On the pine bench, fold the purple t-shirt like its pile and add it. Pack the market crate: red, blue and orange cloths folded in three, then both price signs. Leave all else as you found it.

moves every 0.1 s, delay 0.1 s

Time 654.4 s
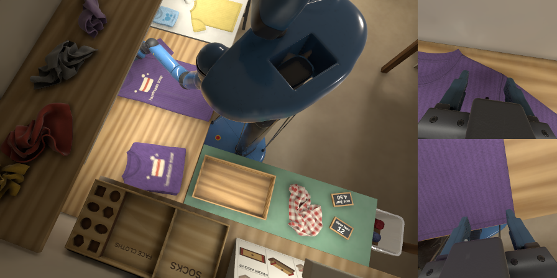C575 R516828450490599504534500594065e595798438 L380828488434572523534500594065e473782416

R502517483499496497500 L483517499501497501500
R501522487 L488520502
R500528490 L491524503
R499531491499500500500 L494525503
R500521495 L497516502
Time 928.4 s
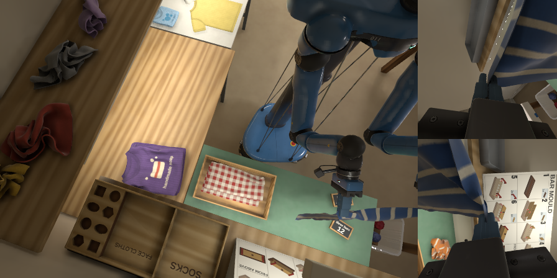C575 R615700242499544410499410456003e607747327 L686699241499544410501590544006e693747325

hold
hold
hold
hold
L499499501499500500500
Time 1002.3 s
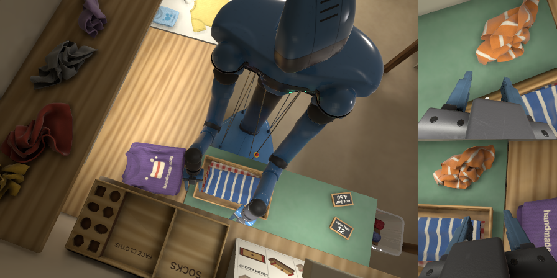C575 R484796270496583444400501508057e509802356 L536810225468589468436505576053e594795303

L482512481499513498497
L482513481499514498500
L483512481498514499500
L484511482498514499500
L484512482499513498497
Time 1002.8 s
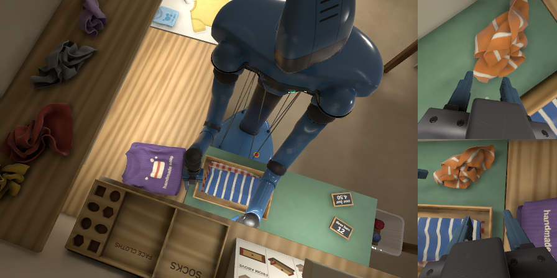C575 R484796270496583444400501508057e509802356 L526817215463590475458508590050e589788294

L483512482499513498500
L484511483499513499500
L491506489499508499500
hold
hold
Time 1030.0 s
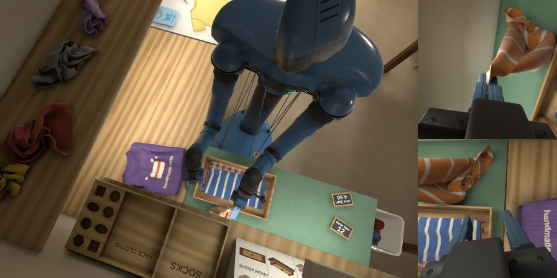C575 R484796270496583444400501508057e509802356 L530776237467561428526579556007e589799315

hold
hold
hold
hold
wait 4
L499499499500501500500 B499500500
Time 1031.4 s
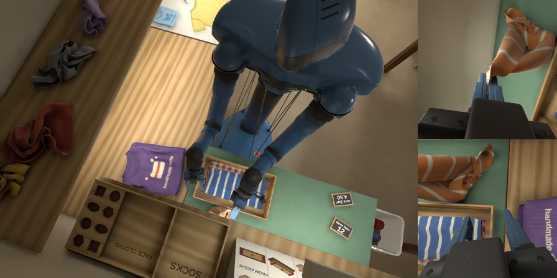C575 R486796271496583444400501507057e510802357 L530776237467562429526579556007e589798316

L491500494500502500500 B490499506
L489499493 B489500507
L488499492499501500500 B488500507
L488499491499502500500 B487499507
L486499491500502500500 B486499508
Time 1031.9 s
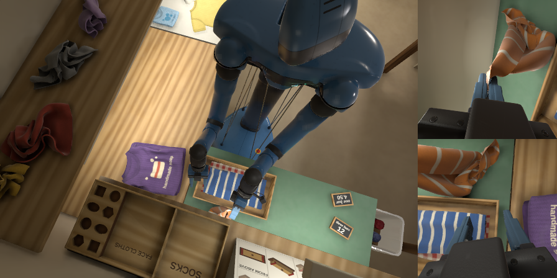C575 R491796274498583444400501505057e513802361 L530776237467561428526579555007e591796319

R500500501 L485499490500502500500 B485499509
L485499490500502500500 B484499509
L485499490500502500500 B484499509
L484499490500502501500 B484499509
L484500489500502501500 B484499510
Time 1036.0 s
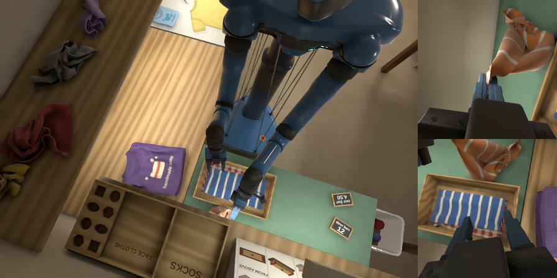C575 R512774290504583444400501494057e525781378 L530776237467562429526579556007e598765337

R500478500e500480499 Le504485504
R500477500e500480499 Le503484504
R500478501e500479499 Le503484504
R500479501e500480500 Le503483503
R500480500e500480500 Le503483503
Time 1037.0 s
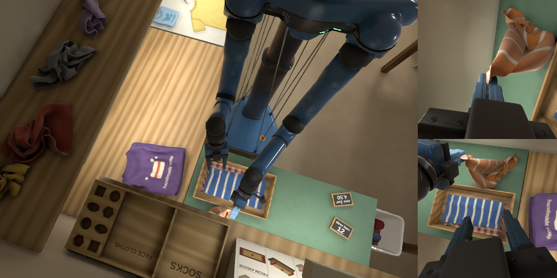C575 R512752290504583444400501494057e525759379 L530776237467562429526579556007e601747340

R500490501e500490500 Le501491501
R500491500e500492500 L500498500
R500494500e500494500
R500496500
hold
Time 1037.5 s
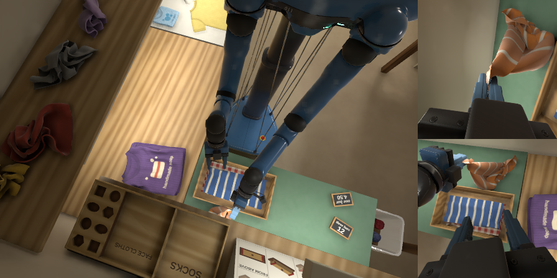C575 R512749290504583444400501494057e525755379 L530776237467562429527579556007e601743340

hold
hold
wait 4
R498502509497499500497 L504490508499499500500
R496504517494498499496 L508481515498497501500
R496504521493498499500 L509476518498497501500
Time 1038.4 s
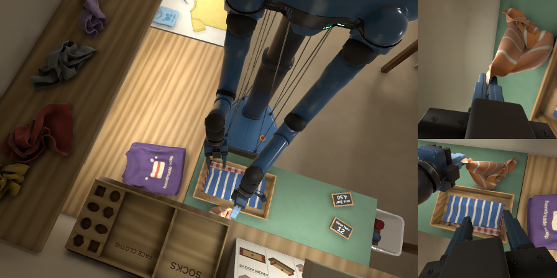C575 R511750293505580441400501493054e525757384 L532772240468561427525580555007e603746343

R496504521493498499496 L509475518498497500500
R498505519493498499500 L508476516498497500500
R499505516493498499500 L507476513497496501500
R500505514493498499500 L507476510497496501500
R501505513493498499497 L506476509498497500500
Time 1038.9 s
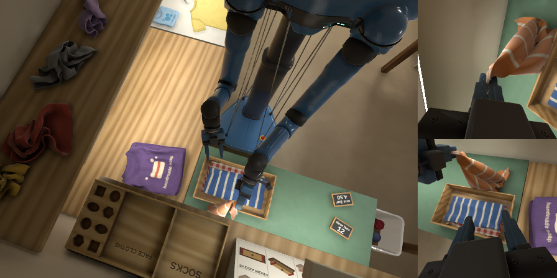C575 R510752303509572431401502489050e528762401 L536759248472557423520582553007e605750349

R504505513494498499500 L506475508498497500500
R506504512494498499500 L505474507498497501500
R506504511494498499500 L505473506498497501500
R506504511495499499500 L504472504498497501500
R507504510495499499500 L504472503498496500500
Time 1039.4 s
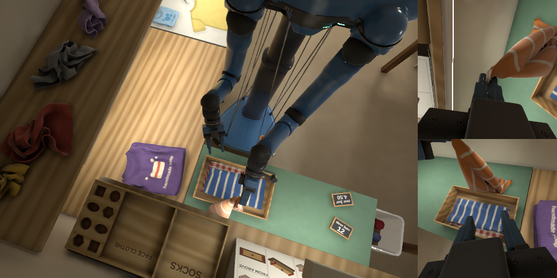C575 R513755310513563424401502485047e534763414 L539744252475554419517584551007e604749349

R508504509495498499500 L504472502497496500500
R508504508494498499500 L504471502497497501500
R508503508494499499500 L504471503498497501500
R508503509495499500500 L505470503498497500500
R509504509495498500500 L505470503498497500500
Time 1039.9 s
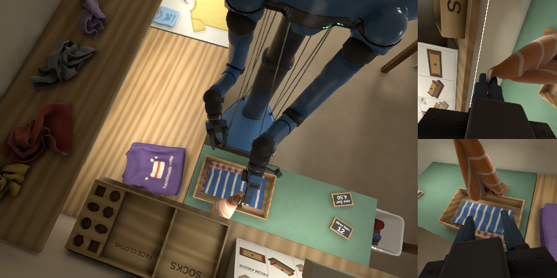C575 R517757315516555418402502482047e540762426 L541729253480550416513587548007e600746347

R509504508495498499500 L506472503498497501500
R509504508495499499500 L506473504497496501500
R510504508495499499500 L506473505498496501500
R511504508494498499500 L506473506498497501500
R512503507494498499500 L507473508498498500500
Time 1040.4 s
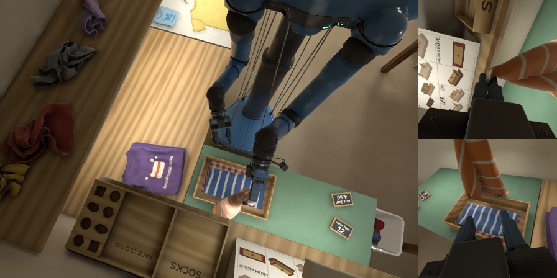C575 R523760319519546413402501479047e545759437 L545714256485546413508589546007e595743345

R513503507495499499500 L508474509498497500500
R515504506495498499500 L509474509498497501500
R516504506495498499500 L510475509498497501500
R517504505495499499500 L510475510498497500500
R518504505495498499500 L510475511498497500500
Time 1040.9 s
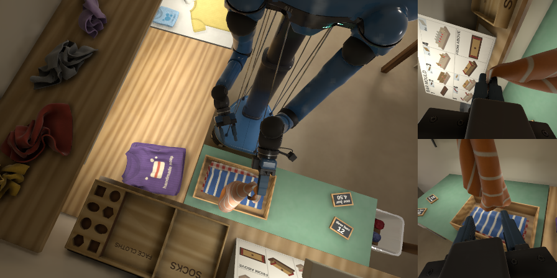C575 R531762322522537410403501476047e548756447 L550700261489543410506590542007e591739344

R518503505494498499500 L510476512498497501500
R517503504495499500500 L510477512498497501500
R510502503497499500500 L506485507
R503501501
hold
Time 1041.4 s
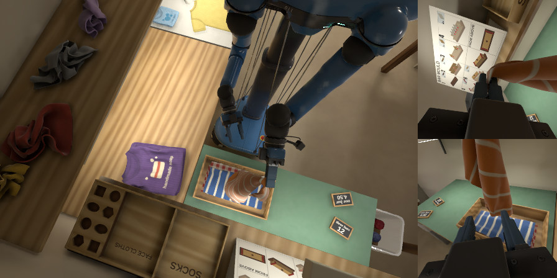C575 R537763324525531408403500474047e546753454 L553691265492541409504591541007e588737343

hold
L500500500
hold
R501499500
R502499500 L500499502
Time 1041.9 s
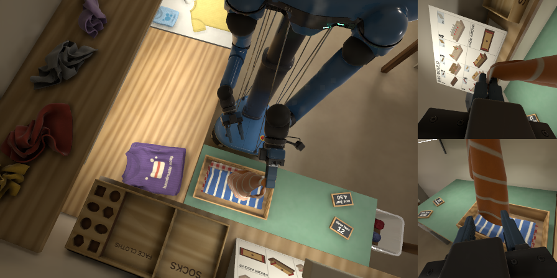C575 R537763324525531408403500474047e546753454 L553691265492541409504591541007e588737343

L500499501
hold
hold
hold
hold
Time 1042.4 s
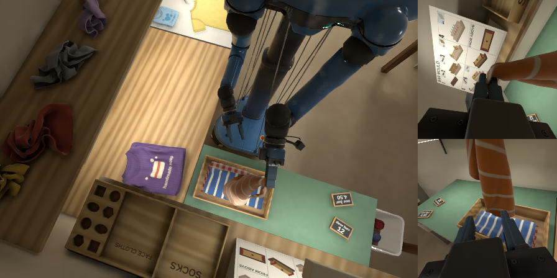C575 R538763323525531408403500474047e546753454 L553691265492541409504591541007e588737343

hold
hold
hold
hold
hold
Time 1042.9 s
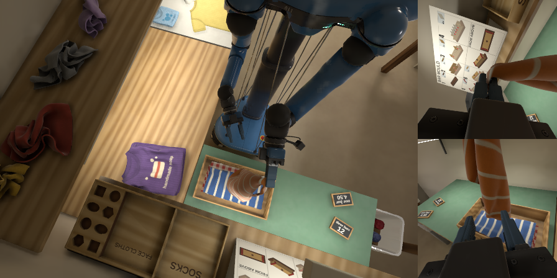C575 R538763324525531408403500474047e546753454 L553691265492541409504591541007e588737343

hold
hold
hold
hold
hold
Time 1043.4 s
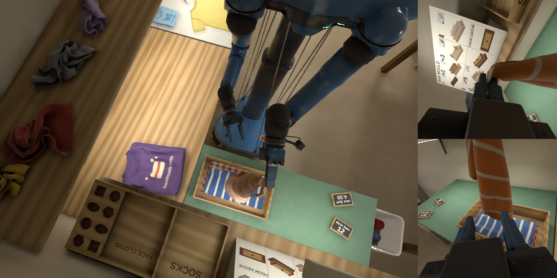C575 R538763323525531408403500474047e546753454 L553691265492541409504591541007e588737343

hold
hold
hold
hold
hold
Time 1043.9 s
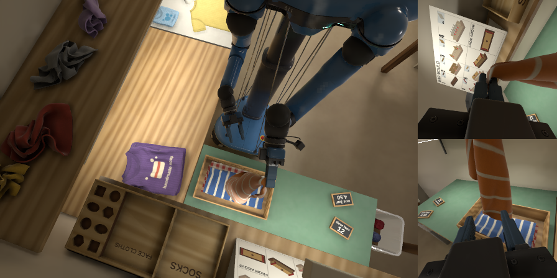C575 R538763323525531408403500474047e546753454 L553691265492541409504591541007e588737343

hold
hold
hold
hold
hold
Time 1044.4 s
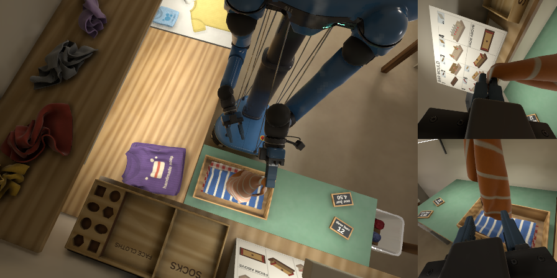C575 R538763323525531408403500474047e546753454 L553691265492541409504591541007e588737343

hold
hold
hold
hold
hold
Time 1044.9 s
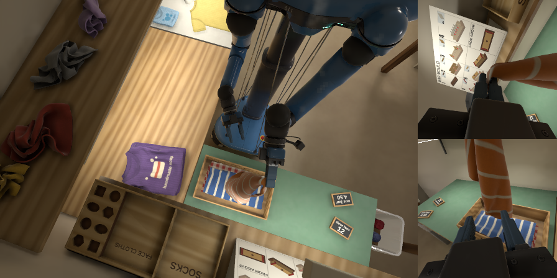C575 R538763323525531408403500474047e546753454 L553691265492541409504591541007e588737343

hold
hold
hold
hold
hold
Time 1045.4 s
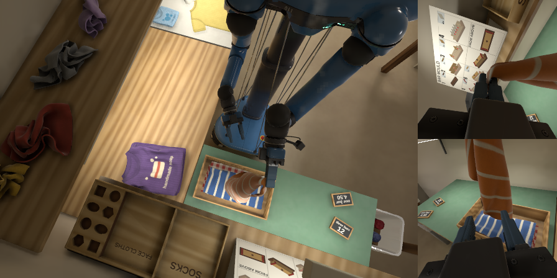C575 R538763323525531408403500474047e546753454 L553691265492541409504591541007e588737343

hold
hold
hold
hold
hold
R499500497499499500500 L500499500500505500500
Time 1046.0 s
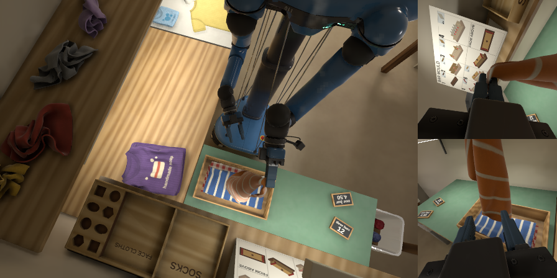C575 R538763323525531408403500474047e546753454 L553691265492541409504591541007e588737343

R497500493499498499500 L500499499500509500500
R497500491499497499500 L500500499500511500500
R498499491499496500497 L500501499500512500500
R498500492499497500500 L500500499500512500500
R497500493499497499500 L500499499500511500500
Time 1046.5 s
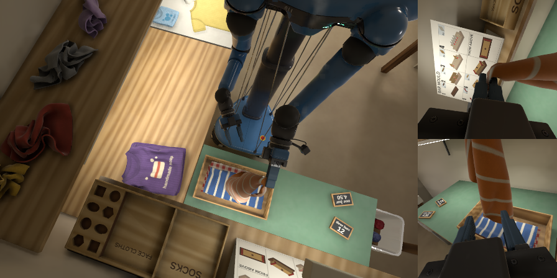C575 R536763320530529409405500469047e546756447 L553691265476541412511591539007e593739340

R496499493498497499500 L499499500500511500500
R496499492498497499500 L499500500500512501500
R497500492499497499500 L500500500500512501500
R497500492499497500500 L500500499500511500500
R497500492499497500500 L500500499500511500500
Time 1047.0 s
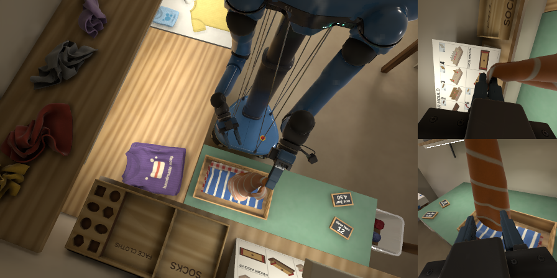C575 R535763315535526410407501464044e545758440 L553691265457541419519591536007e599740336

R497499492499497499500 L500500500500512500500
R497500492499497499497 L500499501500512500500
R497500493499497500500 L500499501500511500500
R497500493498497500500 L500499500500511500500
R497499493498497499500 L500500500500511500500
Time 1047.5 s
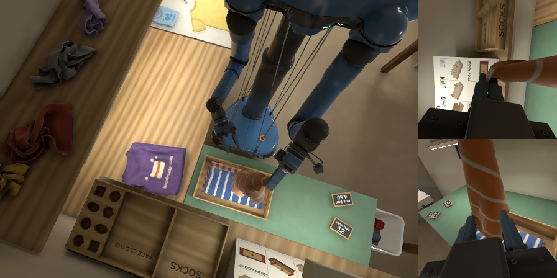C575 R533763311541524412409500458043e543760433 L553691265441541430526591531007e605740332

R497500492499497499500 L500500500500512500500
R497500492499497499500 L500500501500512500500
R497500492499497500500 L501500501500511500500
R497499492499497500500 L501500501500511500500
R497500493499497499497 L500499501500512500500
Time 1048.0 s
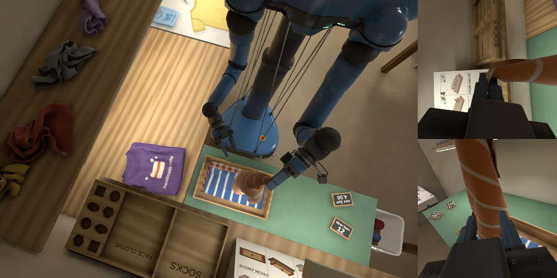C575 R531763306546521414412501453041e540762427 L553691265428541445533591525007e611739328

R496500493499497499500 L500499501500512500500
R497500492499497499500 L501499501500511500500
R497499492498497500500 L501500501500511501500
R497499492498497500500 L501500501500511501500
R497500493499497499500 L501500501500512500500
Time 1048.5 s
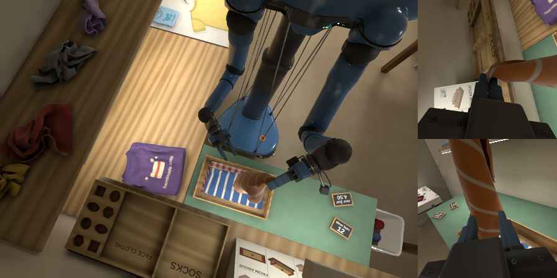C575 R529763302551518416415500448038e537763420 L553691265417540462537591517007e616737323

R497500493499497499500 L501499501500512500500
R497500492499497500500 L502499501500511500500
R497499492499497500500 L501500502500511500500
R497500493499497499497 L501500501500511500500
R496500493499497499500 L502499501500512500500
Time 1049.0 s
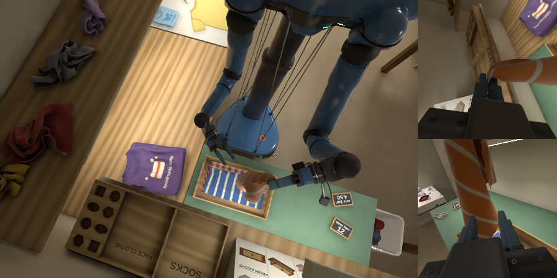C575 R528763298556516419418500443038e534763414 L553691266411540481539591509007e619733319

R497500493499497499500 L502500502500511500500
R498499495499498500500 L501500501500506500500
hold
hold
hold
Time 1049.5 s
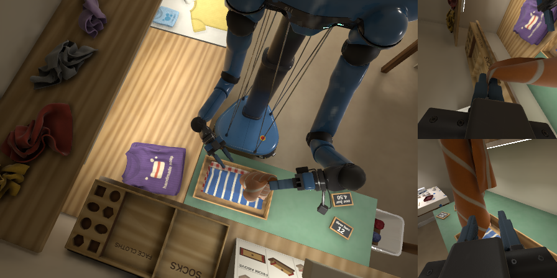C575 R527763295560514421420500440037e532763410 L554691266409540492540591504007e620731317

hold
hold
hold
hold
hold
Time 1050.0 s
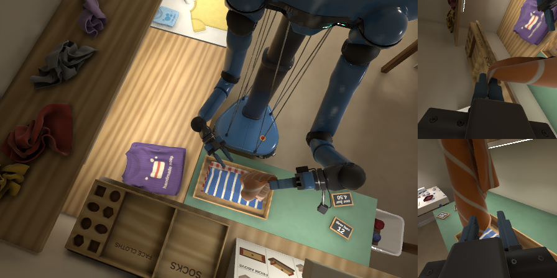C575 R527763295559514421420500440035e532763411 L554691266409540492540591504007e620731317

hold
hold
hold
hold
hold
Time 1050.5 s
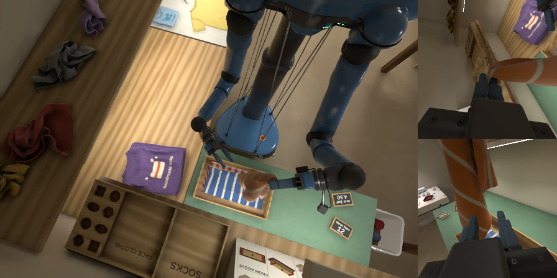C575 R527763295559514421420500440035e532763411 L554691266409540492540591504007e620731317

hold
hold
hold
hold
hold
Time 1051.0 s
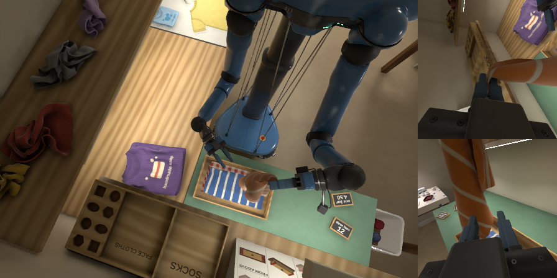C575 R527763295559514421420500440035e532763411 L554691266409540492540591504007e620731317

hold
hold
hold
hold
hold
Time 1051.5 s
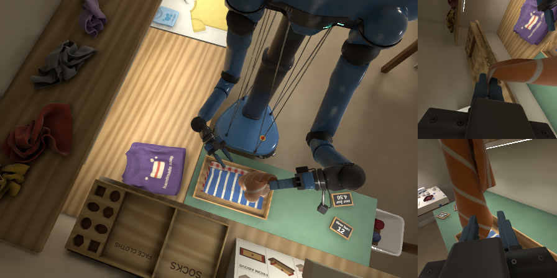C575 R527763295559514421420500440035e532763411 L554691266409540492540591504007e620731317

hold
hold
hold
hold
hold
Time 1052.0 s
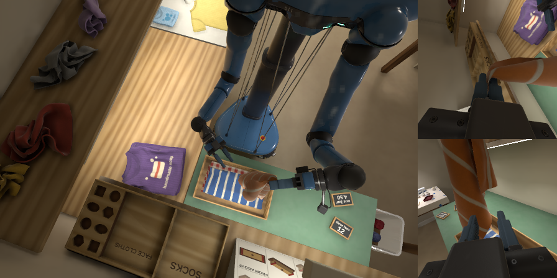C575 R527763295559514421420500440035e532763411 L554691266409540492540591504007e620731317

hold
hold
hold
hold
hold
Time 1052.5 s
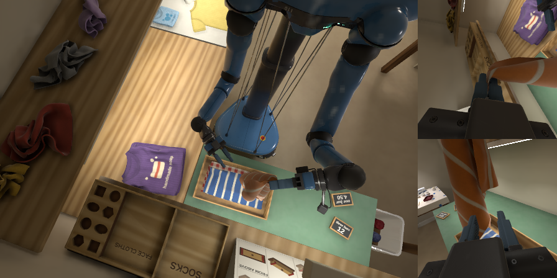C575 R527763295559514421420500440035e532763411 L554691266409540492540591504007e620731317

hold
R506492497498504499500
R512485493497509498500
R514484492497511498500 L501499501
R513485492496511498500
R512489492496510498500
